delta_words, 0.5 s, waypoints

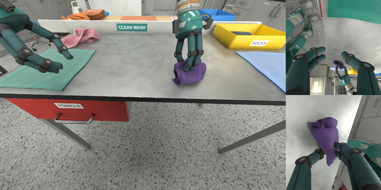R 149 183 296, 15 88 -46, 27 -48 -83, 11, tips 0 -23 145, 12 6 147, -12 4 148. L -222 135 249, 58 82 -2, 4 0 100, 41, tips 0 29 146, 12 -28 147, -12 -28 147. Base. Head -10 48. Camera 1037, 0 74 67, 100 0 0

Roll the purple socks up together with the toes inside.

R left 6 down 7 away 16 tipnear 4 tipright 1 close 11t500512496i500491496m500489495 L right 0 open 1t500499500i500500500m500499499
